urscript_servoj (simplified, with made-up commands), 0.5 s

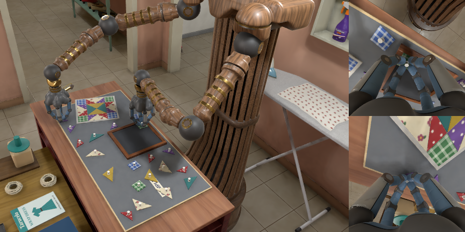R joints 36 76 -102 61 83 -73 -45, 825 -315 913, 0 0 -100, 29 96 0, 5, tips 0 -12 178, 13 0 178, 0 13 179, -12 0 178. L joints 24 54 -99 114 53 -97 79, 453 -68 921, 0 0 -100, -98 22 0, 17, tips 0 18 179, 18 0 178, 0 -18 179, -18 0 178. Torso joints 469. Base. Camera 1103 1229 2078, -44 -66 -61, -86 51 6
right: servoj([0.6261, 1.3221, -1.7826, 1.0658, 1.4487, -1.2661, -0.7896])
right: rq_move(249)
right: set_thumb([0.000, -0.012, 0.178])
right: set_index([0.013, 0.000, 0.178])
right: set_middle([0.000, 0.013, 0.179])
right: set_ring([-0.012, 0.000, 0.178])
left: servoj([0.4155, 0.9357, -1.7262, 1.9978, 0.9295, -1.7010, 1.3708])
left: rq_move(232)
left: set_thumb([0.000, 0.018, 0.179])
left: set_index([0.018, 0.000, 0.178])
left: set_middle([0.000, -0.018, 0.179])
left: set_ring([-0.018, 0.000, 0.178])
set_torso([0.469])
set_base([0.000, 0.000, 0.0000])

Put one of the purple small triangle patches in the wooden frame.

right: servoj([0.6586, 1.3667, -1.7683, 1.1559, 1.4599, -1.3057, -0.7685])
right: rq_move(255)
right: set_thumb([0.000, -0.004, 0.174])
right: set_index([0.002, 0.000, 0.172])
right: set_middle([0.000, 0.001, 0.173])
right: set_ring([-0.002, 0.000, 0.172])
left: servoj([0.4205, 0.9694, -1.6826, 2.0561, 0.9832, -1.7517, 1.3960])
left: set_thumb([0.000, 0.019, 0.179])
left: set_index([0.019, 0.000, 0.178])
left: set_middle([0.000, -0.019, 0.178])
left: set_ring([-0.019, 0.000, 0.178])
set_base([0.000, 0.000, 0.0002])
